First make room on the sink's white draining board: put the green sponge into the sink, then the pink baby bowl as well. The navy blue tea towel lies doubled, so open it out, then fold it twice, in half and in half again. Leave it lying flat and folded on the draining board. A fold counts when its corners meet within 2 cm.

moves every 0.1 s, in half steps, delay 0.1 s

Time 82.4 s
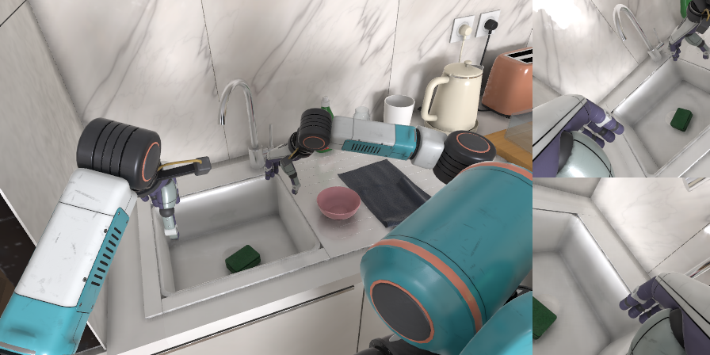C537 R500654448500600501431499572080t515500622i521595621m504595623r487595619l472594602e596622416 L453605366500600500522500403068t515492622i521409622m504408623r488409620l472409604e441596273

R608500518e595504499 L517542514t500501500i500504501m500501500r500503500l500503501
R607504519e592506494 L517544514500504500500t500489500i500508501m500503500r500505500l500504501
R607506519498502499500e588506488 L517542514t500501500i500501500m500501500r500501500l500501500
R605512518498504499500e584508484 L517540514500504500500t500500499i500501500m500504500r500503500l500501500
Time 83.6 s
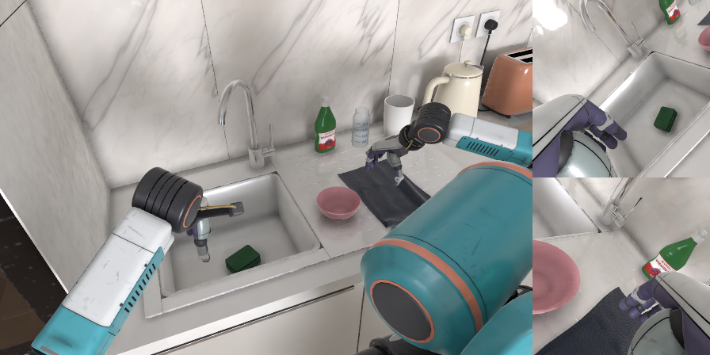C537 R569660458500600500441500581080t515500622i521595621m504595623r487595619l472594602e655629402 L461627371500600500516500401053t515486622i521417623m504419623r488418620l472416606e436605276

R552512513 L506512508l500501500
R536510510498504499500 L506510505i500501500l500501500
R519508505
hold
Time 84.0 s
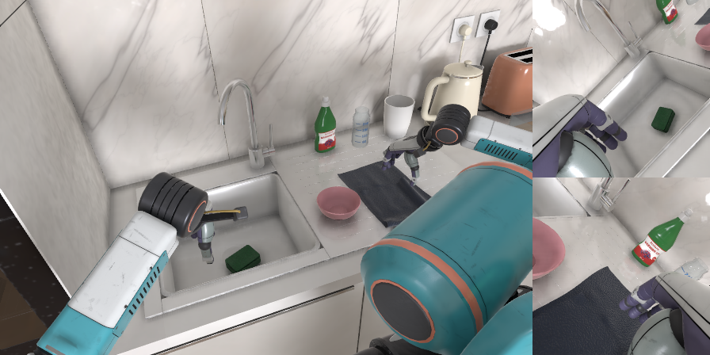C537 R579662459500600500445500583080t515500622i521595621m504595623r487595619l472594602e662631397 L462629372500600500516500401051t515485622i521418623m504419623r488419620l472418606e436605276

L499502504t500495500i500499500m500502500
Lt499500500i500497500m500501500l500496499
Lt500501500i500501500l500499500
Lt500502500i500501500m500499500
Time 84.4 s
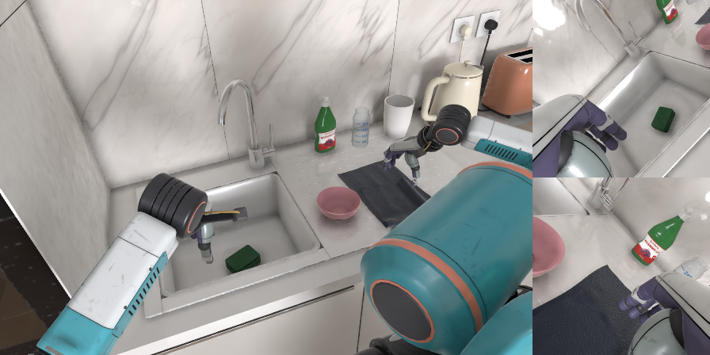C537 R579662459500600500445500583080t515500622i521595621m504595623r487595619l472594602e663631397 L462629372500600500516500401050t515483622i521417623m504421623r488419620l472416606e435606276

L495502506500498497500l500501500
L486506507502496494500l500502500
L479510509505494491500
L474514512506492487500l500499500e486562498
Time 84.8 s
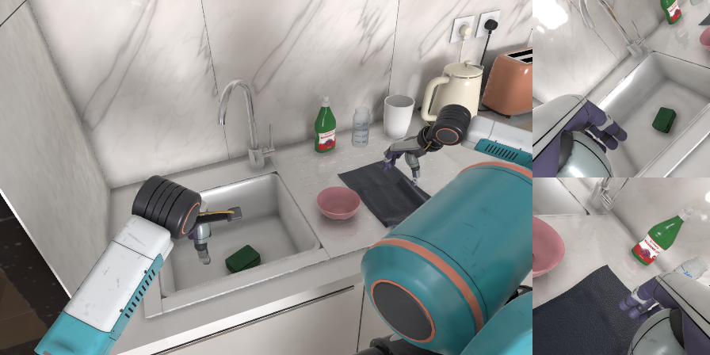C537 R579662459500600500445500583080t515500622i521595621m504595623r487595619l472594602e663631397 L460630372503600502518501402051t515485622i521418623m504420623r488419620l472418606e435608276

L470520517506490484500l500500501e486568501
L471524522507490482500e484582513
L473532532505492481500e482594521
R502502504 L478538542507492480500t500498500i500497500m500501500e483602538
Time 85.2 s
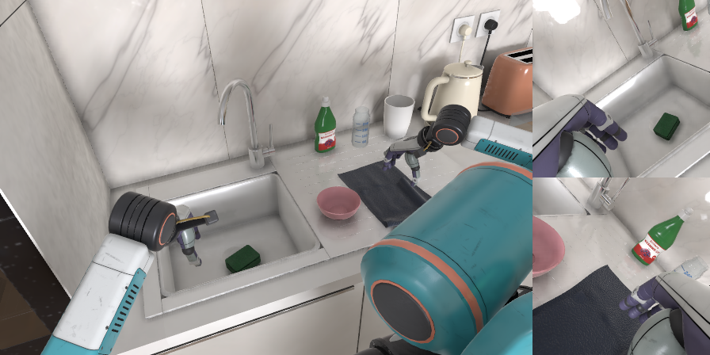C537 R579663459500600500445500583080t515500622i521595621m504595623r487595619l472594602e663631397 L454635376516598507525503403051t515485622i521418623m504420623r488419620l472418606e432620276

L487544549505494478500t501489498i500502500m500504499e489604551
L501546564502498479500t501481496i500507500m500506499e492602569
L514544577501500480500t501481495i500510500m500506499e498588580
L534546587503504481500t499510501i500494499m500497500e506574586
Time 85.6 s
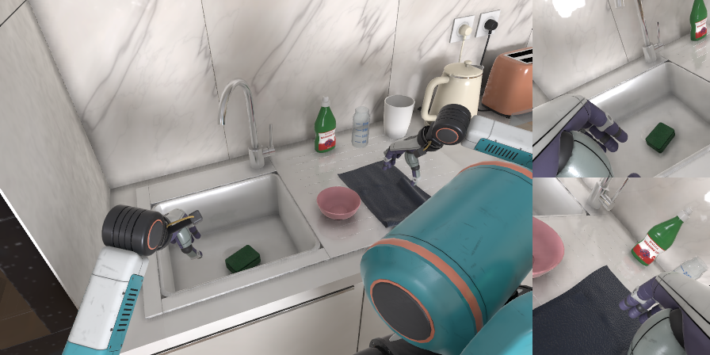C537 R579662459500600500445500583080t515500622i521595621m504595623r487595619l472594602e663630397 L452644386532594511528501404033t516471619i521422623m504424622r488419620l472418606e429641288

L552542594500508484500t499517503i500494499e510558590
L571538599499512489500t499511503i500502499m500500501r500506500l500505501e517544604
L590530602498516493500t500504501i500504500m500500501r500502500l500502500e525532610
L606520600497518500500t500503500i500501500m500498500r500499500l500499500e531516615
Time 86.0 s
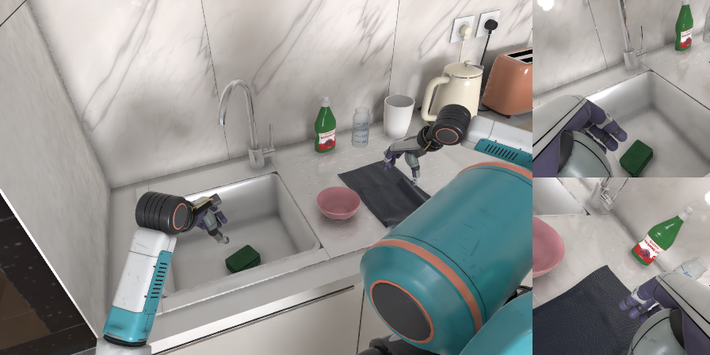C537 R579662459500600500445500583080t515500622i521595621m504595623r487595619l472594602e663631397 L465653407542590507521498402045t515482622i521421623m504423623r488422620l472420607e432655311

L617512594498520506500t500503500e538502616
L625504587498520509500i500498500e544488613
L627498579498520514500e549476607
L626494567502518520500e552466596
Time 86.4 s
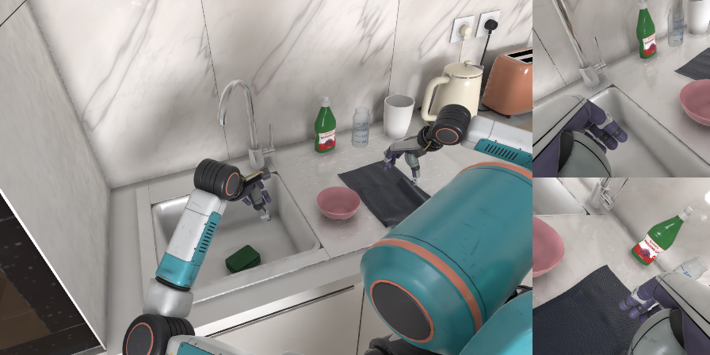C537 R579662459500600500445500583080t515500622i521595621m504595623r487595619l472594602e663631397 L491654426538592498506496400049t515484622i521420623m504420623r488420620l472418606e441655339

L621490555502516523500e554458585
L613490543503516524500e553454574
L601490535505514525500e551458561
L589492528506512524500e547458550
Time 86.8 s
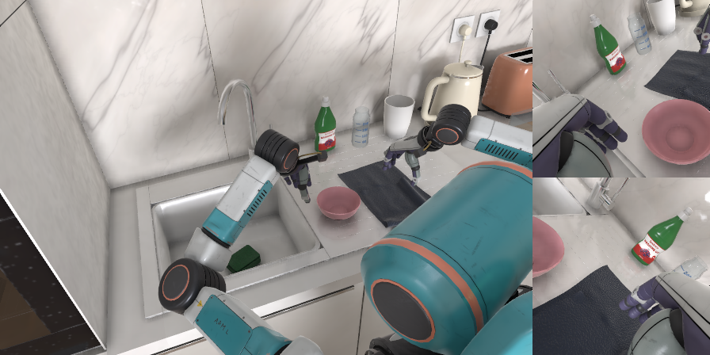C537 R579662459500600500445500583080t515500622i521595621m504595623r487595619l472594602e663630397 L516652437520598496493497400049t515485622i521420623m504420623r488420620l472418606e454646360

L576492522506508521500e540458539
L561494518506506518500e535466530
L547496513506506515500e529474522
L533496510504504511500e514478512
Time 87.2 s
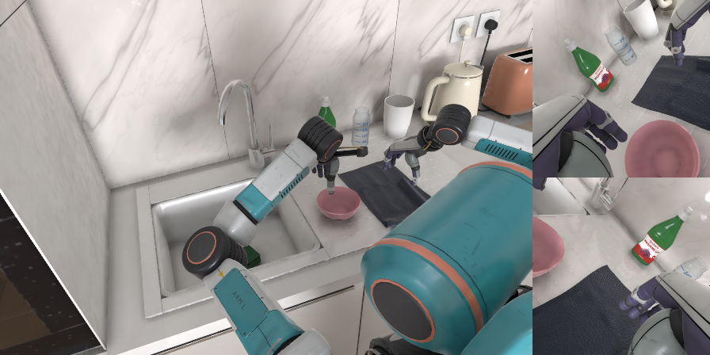C537 R579662459500600500445500583080t515500622i521595621m504595623r487595619l472594602e663630397 L531650441505600499487499401049t515485622i521420623m504420623r488420620l472418606e466637371

L519500505502502507500
L509502505
hold
hold
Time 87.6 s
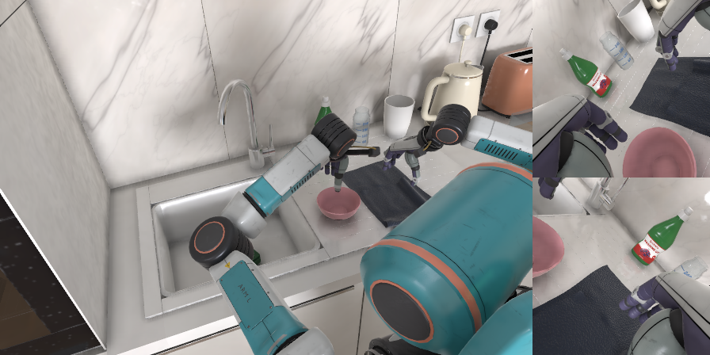C537 R579662459500600500445500583080t515500622i521595621m504595623r487595619l472594602e663631397 L534650442500600500486500401049t515485622i521420623m504420623r488420620l472418606e469634373

L500502503
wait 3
L503504505
hold
hold
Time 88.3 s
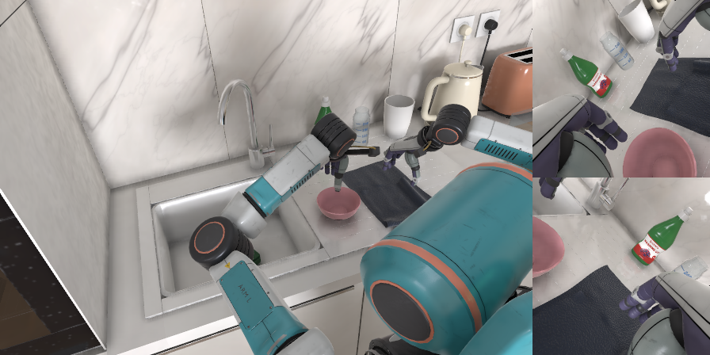C537 R579662459500600500445500583080t515500622i521595621m504595623r487595619l472594602e663631397 L534650442500600500486500401049t515485622i521420623m504420623r488420620l472418606e469634373

hold
L505520491506500500500t500499500i500502500r500501500l501501500
L511538478511500499500t500498500m500501500r500502500l501502500
L510548472514500499500t500497500
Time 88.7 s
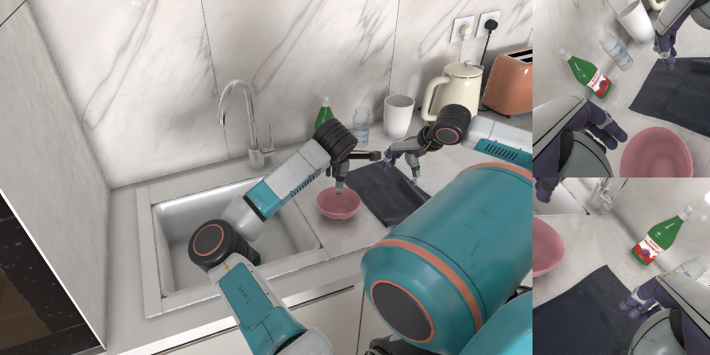C537 R579662459500600500445500583080t515500622i521595621m504595623r487595619l472594602e663631397 L535652440500600503486503401049t515484622i521421623m504420623r488420620l472419606e468635373

L510552472515500497500t501490499i500505500m500503500r500503500l500502501
L512556476515500497500t500499500i500502500l500498500
L508556481513500498500t500498500i500503500r500502500l500501500
L506556487507500498500t501489497i500508499m500505499l500502500
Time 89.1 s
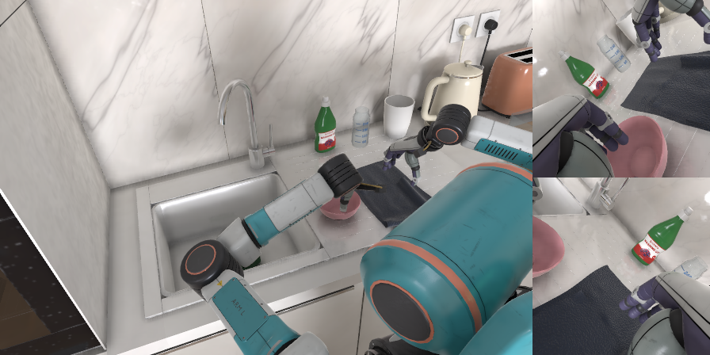C537 R579662459500600500445500583080t515500622i521595621m504595623r487595619l472594602e663631397 L537663434502599515486515402040t515479622i521425623m504423623r488423620l473420607e463644368

L505556491t500501500i500501500m500502500r500501500
L505548497i500498500l500502501
L502538501
L500520503
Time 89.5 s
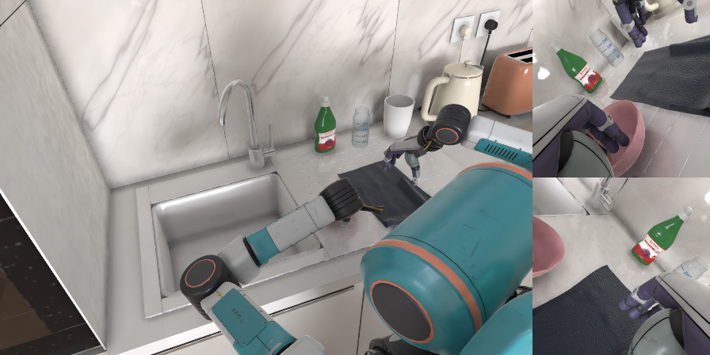C537 R579662459500600500445500583080t515500622i521595621m504595623r487595619l472594602e663631397 L538674432503598517486517403038t515479621i521426623m504425623r488424620l473422607e462652365

L500508503
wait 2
Lt500497500i500502500m500503500r500504500l500504500
Lt500496500i500503500m500505500r500506500l500505500
Lt500496500i500503500r500506500
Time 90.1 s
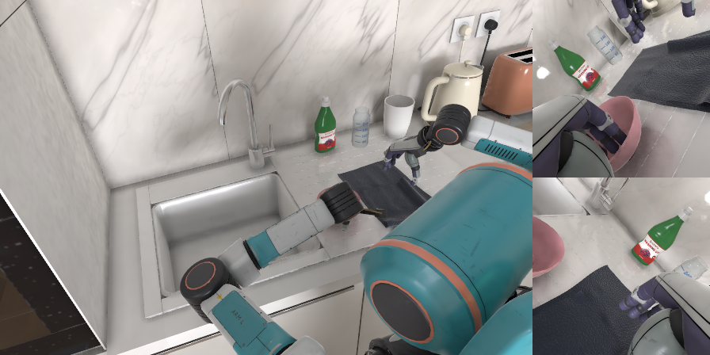C537 R579662459500600500445500583080t515500622i521595621m504595623r487595619l472594602e663631397 L538675432503598517486517402037t515479622i521426623m504427623r488426620l473426608e462653365

Lt500496500i500503500m500504500r500506500l500505500
Lm500504500r500506500l500508500
Lt500497500i500503500m500504500r500506500
Lt500497500m500504500r500506500l500506500
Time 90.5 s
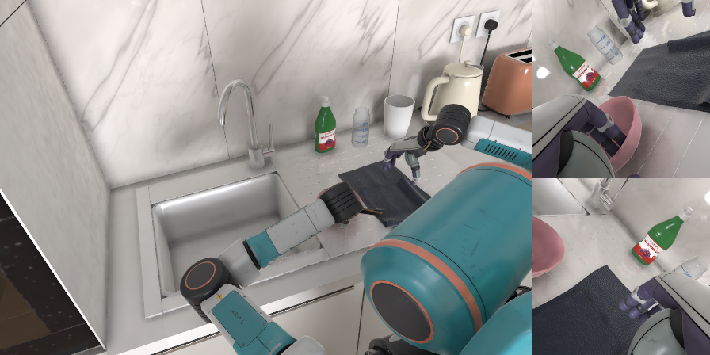C537 R579662459500600500445500583080t515500622i521595621m504595623r487595619l472594602e663631397 L538675432503598517486517402028t515474622i521430623m504432623r488434620l472433607e462653365

Lt500496500i500503500m500504500r500506500
Lt500496500i500503500m500504500r500506500l500503500
Lt500496500m500504500r500506500l500503500
Lt500496500i500503500m500504500r500506500
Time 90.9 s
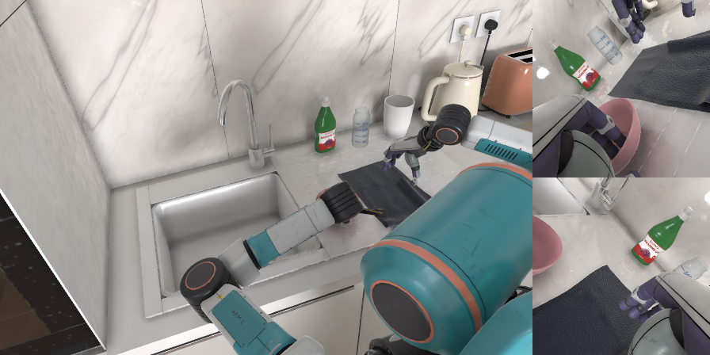C537 R579662459500600500445500583080t515500622i521595621m504595623r487595619l472594602e663631397 L538675432503598517486517402020t515470622i521433623m504437623r488442620l472438607e462653365

Lt500496500i500503500m500504500r500506500l500503500
Lt499496500i500503500m500505500
Lt499496500i500503500m500505500l500503500
Lt500496500i500503499m500505500l500503500
